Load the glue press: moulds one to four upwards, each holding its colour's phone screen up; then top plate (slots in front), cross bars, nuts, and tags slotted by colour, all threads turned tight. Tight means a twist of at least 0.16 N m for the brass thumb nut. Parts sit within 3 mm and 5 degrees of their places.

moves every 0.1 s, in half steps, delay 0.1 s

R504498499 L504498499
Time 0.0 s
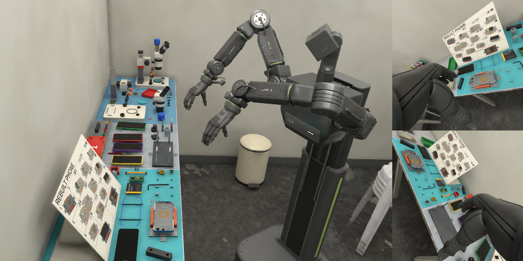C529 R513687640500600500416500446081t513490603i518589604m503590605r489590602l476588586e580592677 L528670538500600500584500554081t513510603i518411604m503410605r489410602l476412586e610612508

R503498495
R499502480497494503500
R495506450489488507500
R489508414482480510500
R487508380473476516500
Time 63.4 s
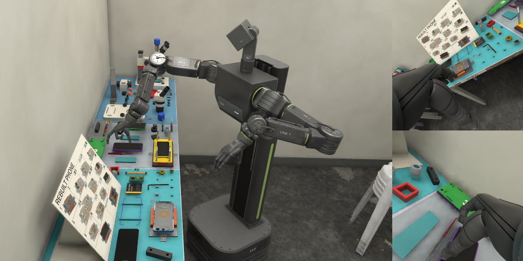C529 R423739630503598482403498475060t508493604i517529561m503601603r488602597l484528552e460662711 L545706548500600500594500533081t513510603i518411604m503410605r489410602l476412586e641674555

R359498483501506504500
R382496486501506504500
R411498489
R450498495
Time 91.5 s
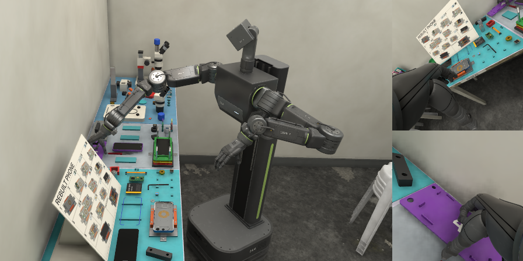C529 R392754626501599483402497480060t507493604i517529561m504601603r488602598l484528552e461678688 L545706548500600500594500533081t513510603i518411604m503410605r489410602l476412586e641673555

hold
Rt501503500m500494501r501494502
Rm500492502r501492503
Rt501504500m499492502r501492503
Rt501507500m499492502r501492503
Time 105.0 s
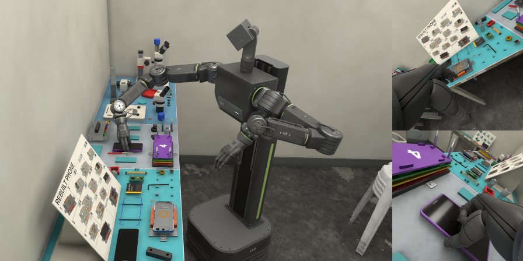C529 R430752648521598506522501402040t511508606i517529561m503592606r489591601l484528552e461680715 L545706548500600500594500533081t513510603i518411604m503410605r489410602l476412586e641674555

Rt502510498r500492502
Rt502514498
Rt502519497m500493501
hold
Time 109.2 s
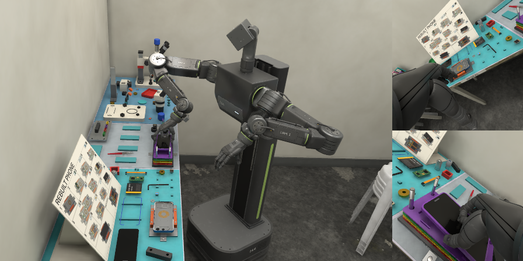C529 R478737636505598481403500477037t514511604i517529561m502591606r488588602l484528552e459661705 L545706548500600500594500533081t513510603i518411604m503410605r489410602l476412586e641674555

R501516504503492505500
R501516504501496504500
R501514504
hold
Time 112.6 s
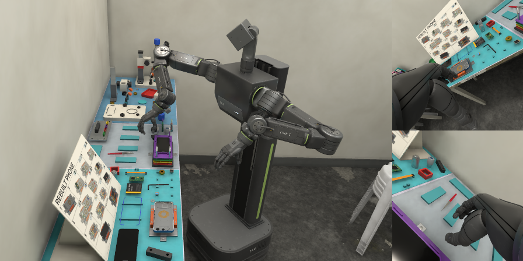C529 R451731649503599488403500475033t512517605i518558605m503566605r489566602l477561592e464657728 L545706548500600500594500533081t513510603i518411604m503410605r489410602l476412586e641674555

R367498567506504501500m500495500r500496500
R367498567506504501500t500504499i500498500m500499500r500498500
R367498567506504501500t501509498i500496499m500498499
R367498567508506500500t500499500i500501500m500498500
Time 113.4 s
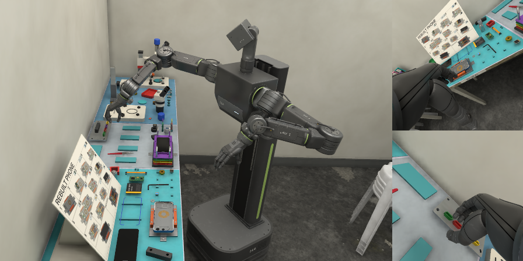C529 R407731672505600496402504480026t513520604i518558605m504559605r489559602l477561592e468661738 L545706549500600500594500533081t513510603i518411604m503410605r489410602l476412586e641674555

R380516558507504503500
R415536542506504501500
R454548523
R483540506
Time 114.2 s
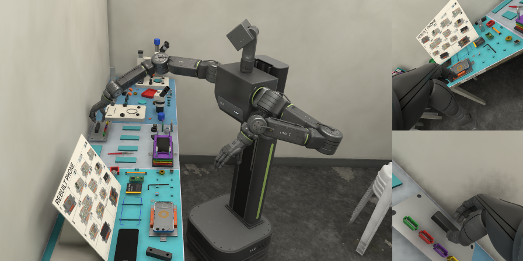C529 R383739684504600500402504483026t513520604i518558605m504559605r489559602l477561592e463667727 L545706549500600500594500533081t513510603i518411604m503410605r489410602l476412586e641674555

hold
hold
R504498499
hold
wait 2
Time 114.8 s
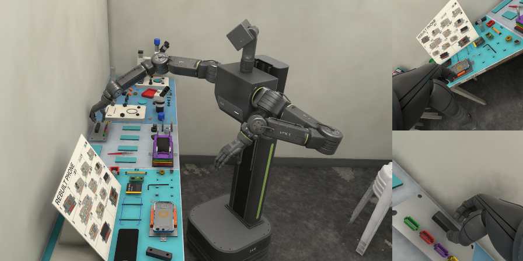C529 R383739683504600500402504483026t513520604i518558605m504559605r489559602l477561592e463667727 L545706549500600500594500533081t513510603i518411604m503410605r489410602l476412586e641674555

R496514501
R490530502
R490540500e493518471
R492540500
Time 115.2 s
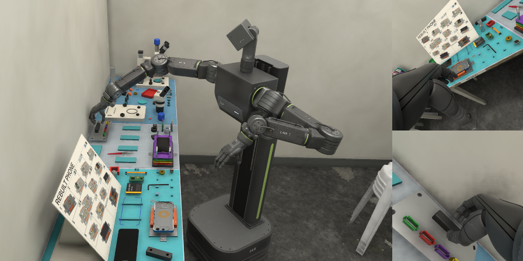C529 R382743684505600500402504483026t513520604i518558605m504559605r489559602l477561592e462668725 L545706549500600500594500533081t513510603i518411604m503410605r489410602l476412586e641674555

R496534501
R500528502
R502518502
hold
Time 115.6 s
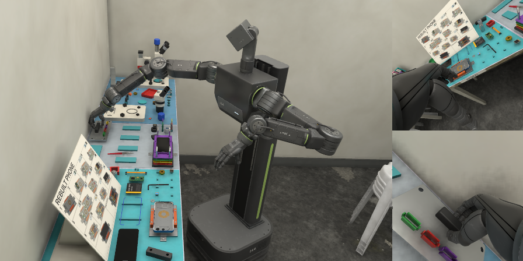C529 R381748684505600500402504483026t513520604i518558605m504559605r489559602l477561592e461671721 L545706548500600500594500533081t513510603i518411604m503410605r489410602l476412586e641675555

hold
hold
Rt500504500i500494500m500494500r500493500
Rt501515500i500491499m499492501r500491500
Ri500490499m500492501r500492500
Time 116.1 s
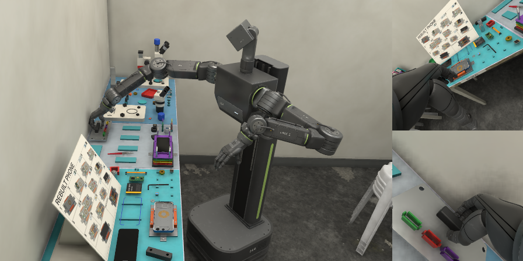C529 R381749683504600500402504483021t513522604i518556605m503556606r489556602l477561592e461672721 L545706548500600500594500533081t513510603i518411604m503410605r489410602l476412586e641675555

Ri500490498m500492499
Rt501516497i500489498m501490498r500497500
Rt502523494i500488497m500489497r501496499
Rt502528491m500488497r501495499
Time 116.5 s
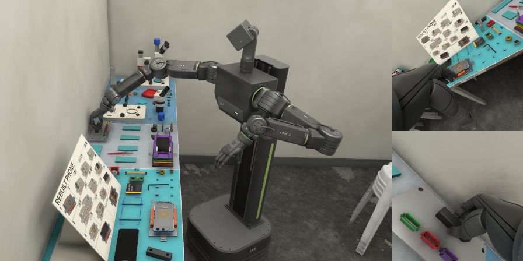C529 R381749683504600500402504483013t513526606i519552606m503551607r489550603l477560592e461672721 L545706548500600500594500533081t513510603i518411604m503410605r489410602l476412586e641675555

Rt501530489m501488495r501495498
Rt500530489r500495498
Rt500531488i498489496r500494497
hold
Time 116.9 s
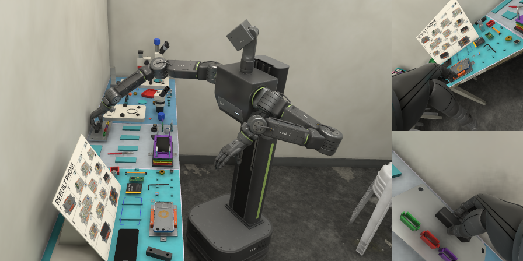C529 R381749683504600500402504483012t513527607i520552606m504551608r490549602l477560592e461672721 L545706548500600500594500533081t513510603i518411604m503410605r489410602l476412586e641675555

hold
R502472502
R504440501
R509398496
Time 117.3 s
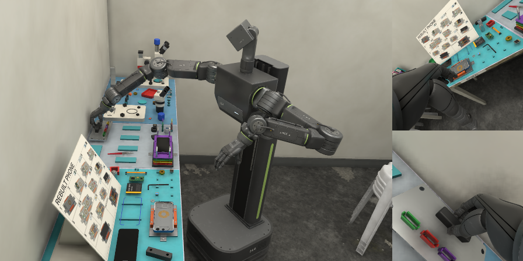C529 R381747683505600500402505483013t514527607i519553606m504551608r489549602l477560592e461672721 L545706548500600500594500533081t513510603i518411604m503410605r489410602l476412586e641675555

R524368488
R552364474e516430545
R577378460
R602412444
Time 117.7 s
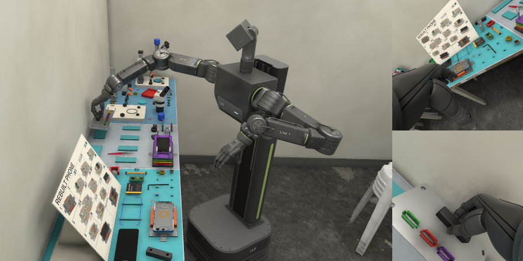C529 R386727681504600500402504483013t514527607i519553606m504551608r489548602l477560592e464662729 L545706549500600500594500533081t513510603i518411604m503410605r489410602l476412586e641675555

R618444434
R630470430
R633484427
R635492426e497486488
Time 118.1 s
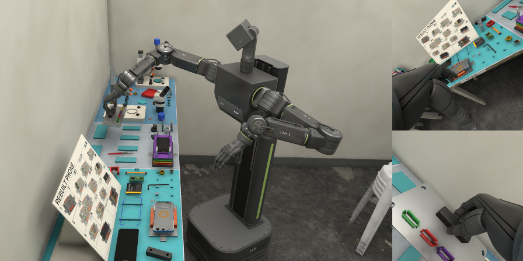C529 R407718669503600500401503483013t514527607i519553606m504551608r489548602l477560592e467656736 L545706549500600500594500533081t513510603i518411604m503410605r489410602l476412586e641674555

R635496426e492482475
R635498426e487480462
R635496426e483484451
R635496426e481480433
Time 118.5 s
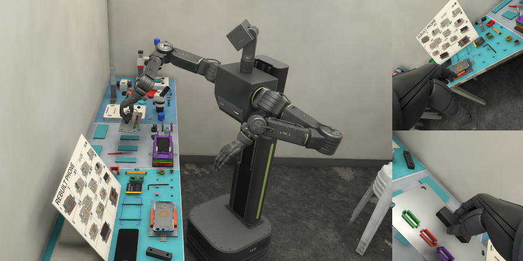C529 R430718656503600500401503483013t514527607i519553606m504551608r489548601l477560592e466653733 L545706548500600500594500533081t513510603i518411604m503410605r489410602l476412586e641674555

R635496426e481468416
R635498426e489440390
R628498430e501420377
R605508446e507434388
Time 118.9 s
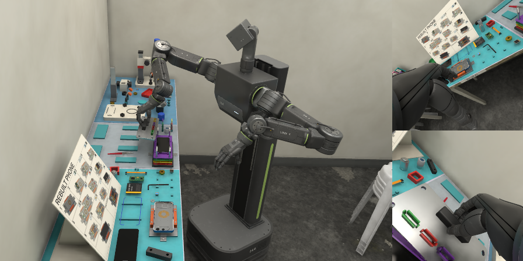C529 R453718642504600500402503483013t514527607i519553606m504551608r489548601l477560592e463647719 L545706549500600500594500533081t513510603i518411604m503410605r489410602l476412586e641674555

R574514465e509460414
R541512482e505482450
Re503492477
hold
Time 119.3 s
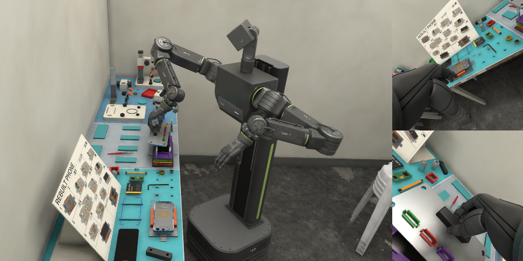C529 R465720635504600500402504483012t514527607i519553606m504551608r489548601l477560592e464639703 L545706548500600500594500533081t513510603i518411604m503410605r489410602l476412586e641674555

hold
hold
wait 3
R499496504
hold
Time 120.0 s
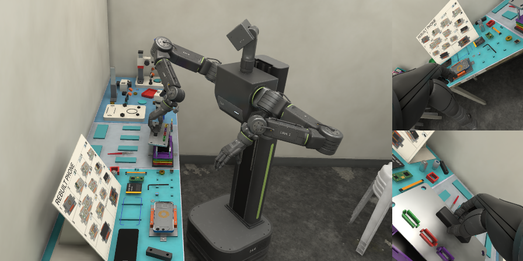C529 R465720635504600500402504483012t514527607i519553606m504551608r489548601l477560592e464638702 L545706548500600500594500533081t513510603i518411604m503410605r489410602l476412586e641674555

hold
hold
hold
R507498503500498498500
R511500504499496496500
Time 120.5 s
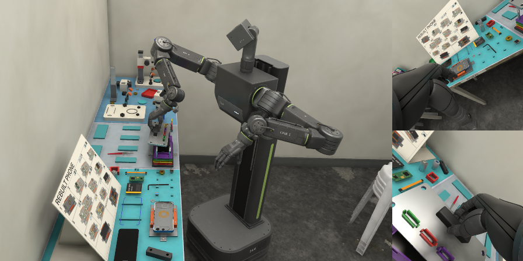C529 R465720636504600500402504483012t514527607i519553606m504551608r489548601l477560592e464638702 L545706548500600500594500533081t513510603i518411604m503410605r489410602l476412586e641674555

R513502505499496494500
R513500505499496494500
R513500505501494494500
R513500505501494494500
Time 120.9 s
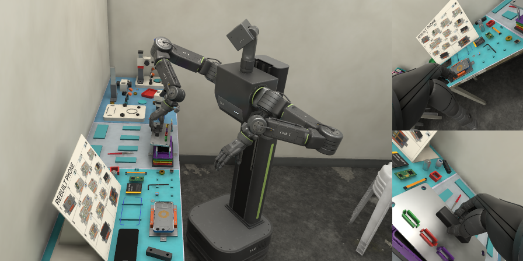C529 R467721636507600500402507480012t514527607i519553606m504551608r489548601l477560592e464639703 L545706548500600500594500533081t513510603i518411604m503410605r489410602l476412586e641674555

R513502503501494494500
R511504504499496494500
R507506505
R505508505499498496500
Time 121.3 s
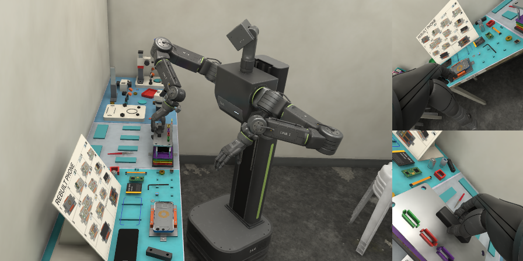C529 R469722636510599500403510477012t514527607i519553606m504551608r489548601l477560592e464640704 L545706548500600500594500533081t513510603i518411604m503410605r489410602l476412586e641674555

R505510503
R502510502
R502510502
R500510502
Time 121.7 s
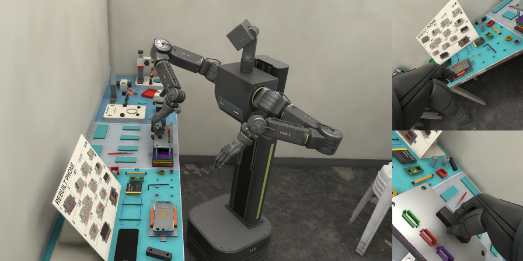C529 R470724636512599500403512476012t514527607i519553606m504551608r489548601l477560592e463641704 L545706548500600500594500533081t513510603i518411604m503410605r489410602l476412586e641674555

R502510502
R500510502
R503510503e500504492
R501508504e501502494
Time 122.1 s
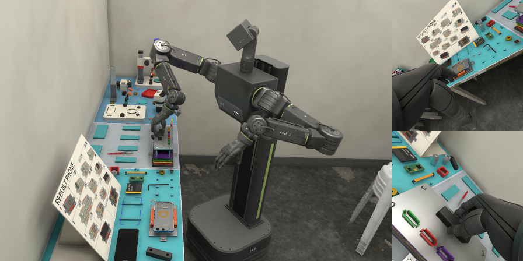C529 R470727636512599500403512477012t514527607i519553606m504551608r489548601l477560592e463643703 L545706548500600500594500533081t513510603i518411604m503410605r489410602l476412586e641674555

Re503498493
R500498502
hold
hold
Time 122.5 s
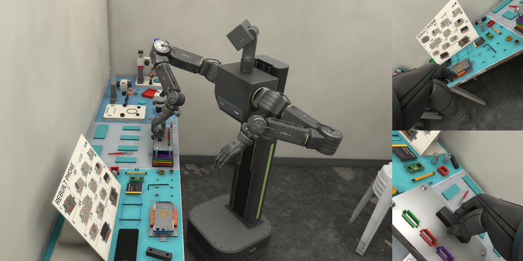C529 R470728636512599500403512477012t514527607i519553606m504551608r489548601l477560592e463643702 L545706548500600500594500533081t513510603i518411604m503410605r489410602l476412586e641674555

hold
R502502502
R502506502
R503510503
R501510504
R501510504
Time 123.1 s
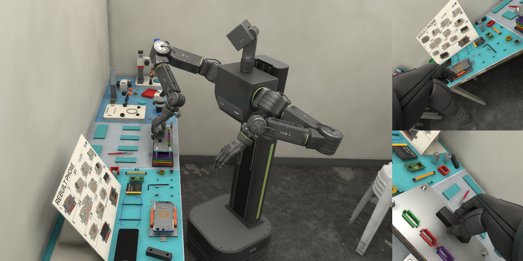C529 R470729636512599500403511476012t514527607i519553606m504551608r489548601l477560592e462643702 L545706548500600500594500533081t513510603i518411604m503410605r489410602l476412586e641674555

R501510504
R502510502
R501512504
R500496502
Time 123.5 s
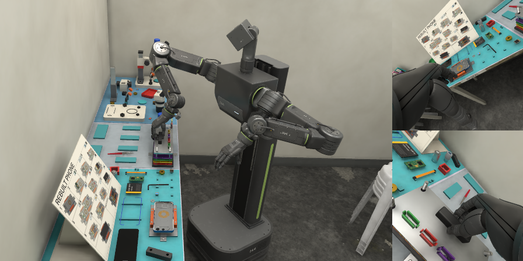C529 R470731636512599500404511476012t514527607i519553606m504550608r489548601l477560592e462645701 L545706548500600500594500533081t513510603i518411604m503410605r489410602l476412586e641674555

hold
hold
hold
hold
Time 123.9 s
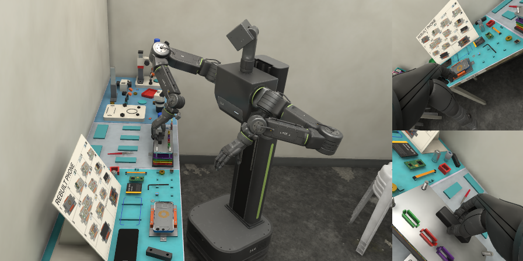C529 R470731636512599500404512476012t514527607i519553606m504551608r489548601l477560592e462645701 L545706548500600500594500533081t513510603i518411604m503410605r489410602l476412586e641674555

hold
R501506504
R503516503
R503520503
R500518502
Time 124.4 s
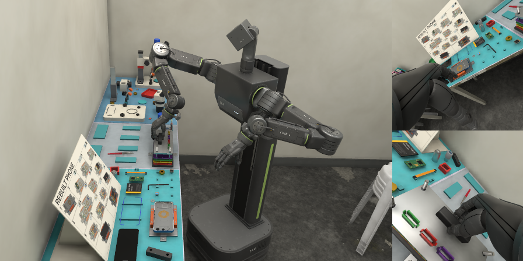C529 R470733637512599500404512476012t514527607i519553606m504551608r489548601l477560592e462646701 L545706548500600500594500533081t513510603i518411604m503410605r489410602l476412586e641674555

R500510502
hold
hold
hold
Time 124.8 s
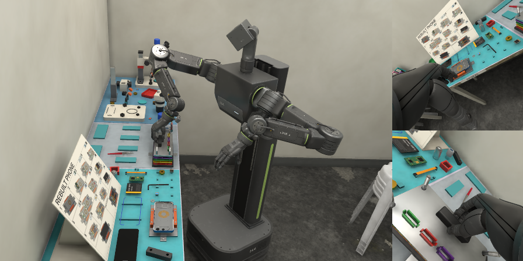C529 R470735636512599500403512477012t514527607i519553606m504551608r489548601l477560592e461648700 L545706548500600500594500533081t513510603i518411604m503410605r489410602l476412586e641674555

R502498502t496507497i499491497m500491496r500501501
Rt499502499i500497499m500497499r500501500
Rt501500500i500501500m500501500
R503494503t501501500i500502500m500502500l500502500
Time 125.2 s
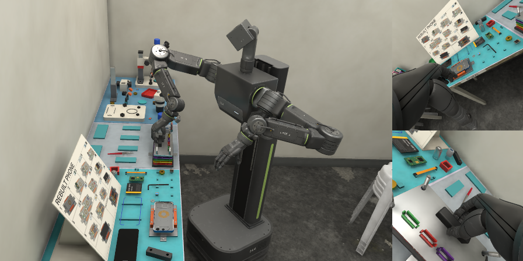C529 R470736636512599500403512477015t514524607i519553606m504551608r489549602l477561592e461648700 L545706548500600500594500533081t513510603i518411604m503410605r489410602l476412586e641674555

R503476503t500499500i500502500m500502500r500502500l500503500
R495458503498500502500i500502500m500502500r500503500l500503500
R461456507498496509500t499495499i500505500m501504499r500505500l500506500e507470531
R422466509497490513500t499493498i499509499m500507498r500509500l500509500e506482546
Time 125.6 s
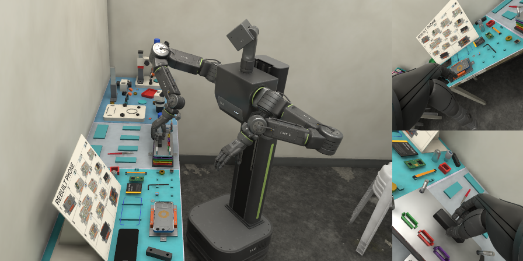C529 R469731637511599500403511476019t514523607i519556606m504554608r489551602l476564592e462646702 L545706548500600500594500533081t513510603i518411604m503410605r489410602l476412586e641674555

R392482512498486517500t499495498i499506499r500509500l501506500e498516564
R380496513496484519500t499498499i499501500m499503499r500505500e492554576
R380518515497484521500t499501499i500497500m500500499r500501500l500499500e491578568
R387540515496486519500i500496500l500497500e493588553
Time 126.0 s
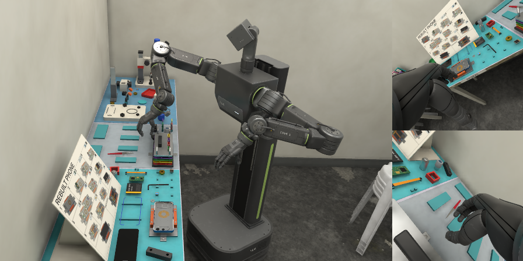C529 R451728638501600499405501468030t513518605i518562606m503560606r489560602l477571592e462648712 L545706548500600500594500533081t513510603i518411604m503410605r489410602l476412586e641674555

R411568514495488515500l500496500e494580530
R437588510496492511500l500496500
R466588506l500496500
R486572503499498504500l500496500
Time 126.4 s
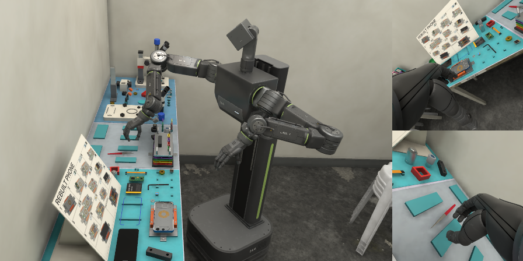C529 R435740640493600497408493462027t513520604i518559605m504559605r489559602l477566592e461661718 L545706548500600500594500533081t513510603i518411604m503410605r489410602l476412586e641674555

R498542502l500496500
R502518502l500497500
Rl500498500
hold
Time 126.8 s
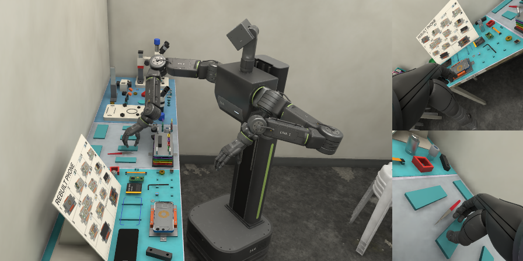C529 R434748640492600497408491461027t513520604i518559605m504559605r489559602l477562592e460667716 L545706548500600500594500533081t513510603i518411604m503410605r489410602l476412586e641674555

hold
Rt503502501i500503500
Rt523512499i501519500m499511503r500504501
Rt539529488i502538494m499533502r499521502l498507500
Rt539544474i504552479m500557489r498537497l494522495
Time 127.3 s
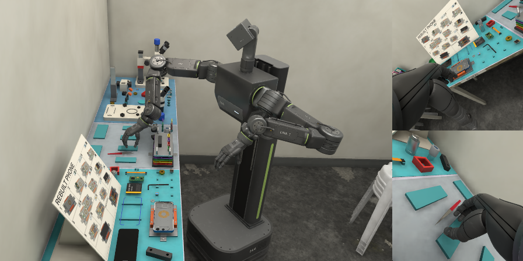C529 R434748640492600497408491461030t527526605i518571606m503566607r489562602l477561592e460667716 L545706548500600500594500533081t513510603i518411604m503410605r489410602l476412586e641674555

Rt518550464i503540479m501553480r497547486l491535486
Rt495542468i502520486m501534480r497540480l493529484
Rt488525480i501506494l496519485
Rt491510492i500501499m500503497
